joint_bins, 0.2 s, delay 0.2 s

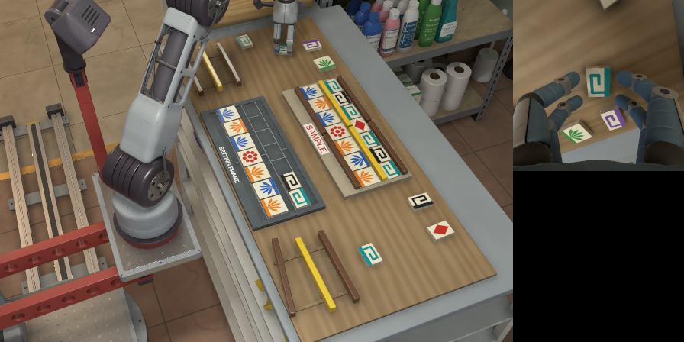R joints -34 33 79 0 68 -28, 837 353 44, 0 0 -100, 47 88 0, 45, tips 18 -31 146, 18 31 146, -18 31 146, -18 -31 146. Torso joints 245. Base. Camera 245 -946 1165, 23 60 -77, 93 -36 0

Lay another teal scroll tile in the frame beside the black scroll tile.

128 129 130 128 125 128 80 128 131 128 128 124 128 128 124 128 128 131 128 128 128 128 128
